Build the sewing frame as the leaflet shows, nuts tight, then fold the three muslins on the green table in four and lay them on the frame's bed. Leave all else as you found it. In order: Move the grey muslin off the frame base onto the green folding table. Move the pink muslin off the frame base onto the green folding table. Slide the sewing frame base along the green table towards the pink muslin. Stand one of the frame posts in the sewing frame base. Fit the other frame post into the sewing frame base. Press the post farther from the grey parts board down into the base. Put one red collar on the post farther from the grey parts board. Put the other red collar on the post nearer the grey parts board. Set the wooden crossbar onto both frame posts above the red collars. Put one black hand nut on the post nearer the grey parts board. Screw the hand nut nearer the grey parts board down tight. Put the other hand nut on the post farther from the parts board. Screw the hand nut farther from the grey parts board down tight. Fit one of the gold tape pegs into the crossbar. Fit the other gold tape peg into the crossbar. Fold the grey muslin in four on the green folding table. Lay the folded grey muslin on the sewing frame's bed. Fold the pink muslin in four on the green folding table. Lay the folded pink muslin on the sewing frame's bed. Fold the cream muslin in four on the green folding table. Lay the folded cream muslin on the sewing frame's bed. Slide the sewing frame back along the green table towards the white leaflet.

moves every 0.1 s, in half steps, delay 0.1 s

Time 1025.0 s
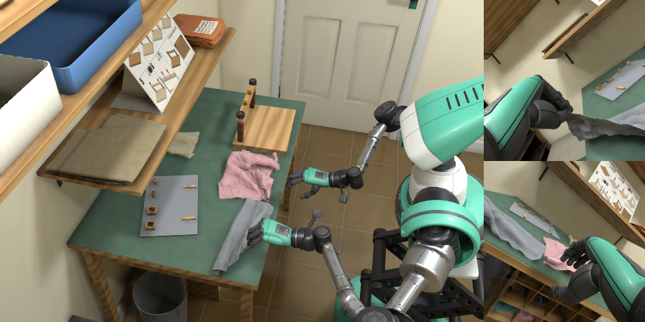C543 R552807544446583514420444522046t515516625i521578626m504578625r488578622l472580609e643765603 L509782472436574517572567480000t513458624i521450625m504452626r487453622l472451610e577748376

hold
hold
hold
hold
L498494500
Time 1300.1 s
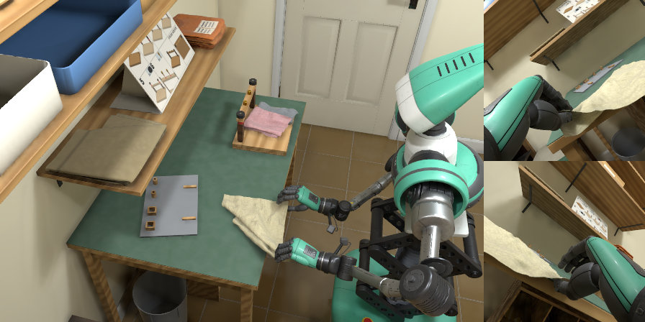C543 R539817538416550522451414513018t515528624i521561625m504561625r488561622l472563609e658808578 L532808477432567529562574474000t514461625i520449626m504453626r487453622l472451609e609739398

R504504499t500505500i500495500m500494500r500495500l500495500
R504504499t500505500i500495500m500494500r500495500l500495500
Rt500505500i500495500m500494500r500495500l500495500
R502502500t500505500i500494500m500494500r500495500l500495500
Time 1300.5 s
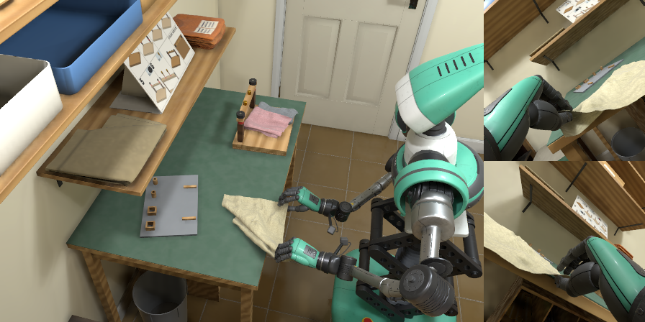C543 R540818538416550522451413513006t515534624i521555626m504554626r488555622l472557609e658808578 L532808477432567529562574474000t514461625i520449626m504453626r487453622l472451609e609739398

Rt500505500i500494499m500494500r500495500l500494500
Rt500505500i500495499r500495500
Rt500507500
Rt500507498m501496498
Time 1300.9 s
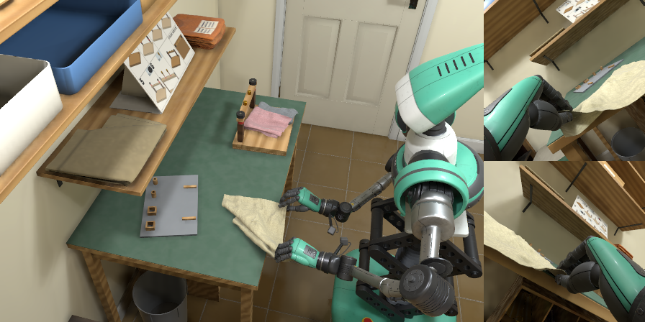C543 R540819538416550522451413513000t515536625i521551626m503550627r488549622l472550609e658808578 L532808477432567529562574474000t514461625i520449626m504453626r487453622l472451609e609739398

Rt501515495i499492497m501494497
Rt501521491i499488495m501494496
Rt502523491i499487495m501493496
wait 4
Lt503481493i500511496m500505497
Lt502485495i500509497m500504498
Lt502487495i499507497m500503498
Lt501489497m501503499
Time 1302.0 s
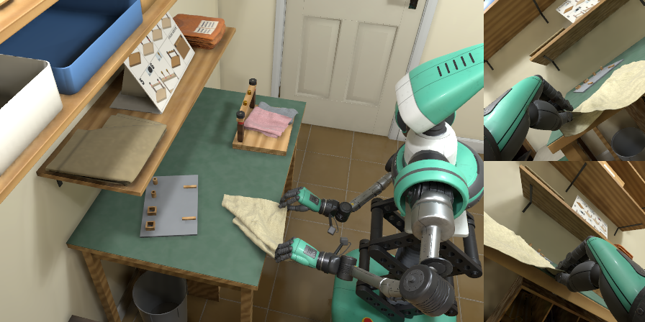C543 R540819538416550522452413513000t516539625i523549625m504548626r488547622l472549609e658808578 L532808477432567529562574474000t515461625i522449626m503453626r487453622l472451609e609739398

Lt501490497i499506498
Lt501490497i500505498m501502499
Lt501491498i500504499m500502499
hold
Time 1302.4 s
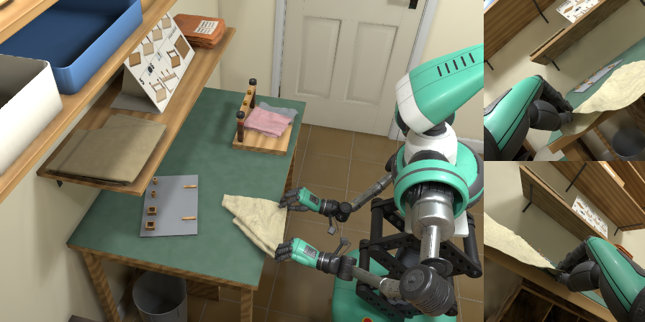C543 R540819538416550522452413513000t516539625i523549625m504548626r488547622l472549609e658808578 L532808477432567529562574474000t514462626i521449626m504453626r487453622l472451609e609739398

Lt501492498
hold
R502498500
R504496501
R506492501500498498500 Lt501493498
R509486503499498496500
R509484505499498496500
